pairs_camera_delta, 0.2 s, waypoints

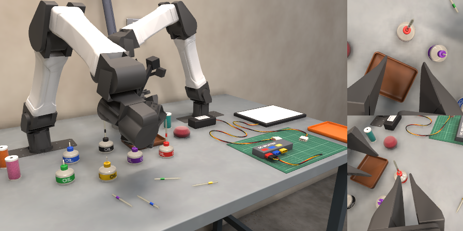R -32 -2 738, 41 29 86, 88 9 -46, 16. L -69 13 858, 31 95 0, -67 22 -71, 58. Camera 362, 1 -95 -30

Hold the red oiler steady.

done
